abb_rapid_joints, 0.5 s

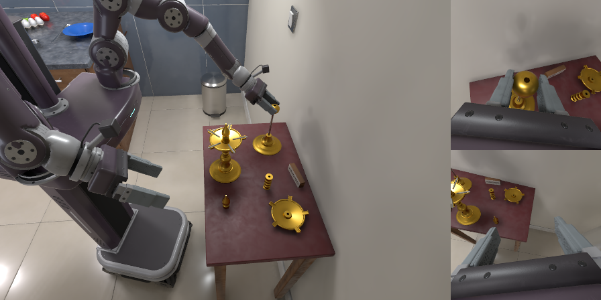R joints 30 -19 30 143 109 38 10, 366 -216 380, 74 24 -63, 51 -81 28, 94. L joints 23 21 77 47 117 29 39, 603 317 214, 80 -13 -58, -15 -99 0, 41. Torso joints 809. Base. Camera 554 -465 795, -12 66 -74, 98 19 1
T_ROB_R: MoveAbsJ [30.2,-18.6,30.3,143.0,108.7,37.8,10.3], vmax, fine, tool0;
T_ROB_R: g_MoveTo 94.0;
T_ROB_L: MoveAbsJ [23.2,20.7,76.9,46.8,117.3,29.2,39.3], vmax, fine, tool0;
T_ROB_L: g_MoveTo 41.3;
Set_torso [809.0];
Set_base [0.0,0.0,0.0];

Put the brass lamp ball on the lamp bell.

T_ROB_L: MoveAbsJ [23.3,26.5,78.3,41.7,120.5,30.2,35.7], vmax, fine, tool0;
T_ROB_L: g_MoveTo 31.2;
Set_base [0.2,-0.1,0.0];
